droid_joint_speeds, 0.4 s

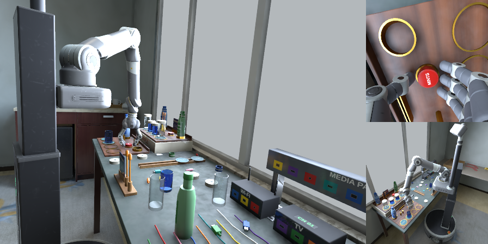R joints -30 58 7 105 -14 23 -115, 450 305 40, -6 3 -100, -88 48 6, 50, tips 0 -37 176, 30 33 178, 0 37 179, -30 34 178. Torso joints 878. Base. Camera -201 -937 421, 66 73 -15, 75 -66 8

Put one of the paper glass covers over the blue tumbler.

[0.02, -0.08, 0.01, 0.05, -0.01, 0.04, -0.01, 0.55, 0.000, -0.027, 0.000, 0.000, 0.028, 0.000, 0.000, 0.024, -0.002, 0.000, 0.029, 0.000, 0.000, 0.000, 0.000, 0.000]
